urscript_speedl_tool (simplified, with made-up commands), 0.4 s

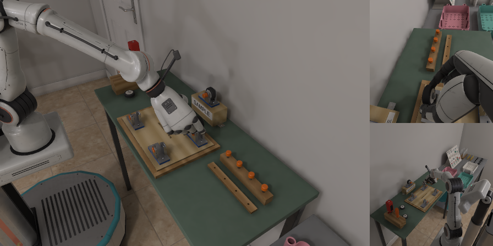R 26 564 705, 40 78 48, 44 29 -85, 25, tips 20 35 176, 21 100 178, 9 64 89, -15 61 79, -31 60 72. Base. Camera 665, -2 62 78, 100 3 0

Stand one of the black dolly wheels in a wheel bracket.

speedl(in_tool([-0.009, 0.007, 0.016, 0.00, 0.00, 0.00]), a=5)
rq_move(236)
set_thumb([0.003, 0.000, 0.000])
set_index([0.000, 0.000, 0.000])
set_middle([0.000, 0.000, 0.000])
set_ring([0.000, 0.000, 0.000])
set_little([0.000, 0.000, 0.000])
set_base([0.000, 0.000, 0.000])
